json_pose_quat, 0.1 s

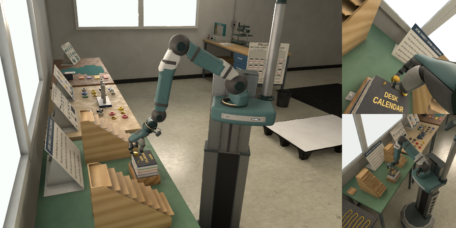R 221 -470 994, 0 -1 -100, 30 -95 1, 8, tips 15 31 124, 15 64 126, 6 45 63. Base. Camera 1455 -83 1750, -91 -16 -38, -18 98 2
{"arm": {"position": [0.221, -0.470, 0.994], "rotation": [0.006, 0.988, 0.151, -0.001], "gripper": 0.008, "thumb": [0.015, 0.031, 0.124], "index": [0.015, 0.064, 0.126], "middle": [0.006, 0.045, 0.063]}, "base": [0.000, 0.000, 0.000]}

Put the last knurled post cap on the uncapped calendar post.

{"arm": {"position": [0.218, -0.463, 0.992], "rotation": [0.003, 0.988, 0.152, 0.000], "gripper": 0.000, "thumb": [0.017, 0.044, 0.121], "index": [0.017, 0.051, 0.122]}}
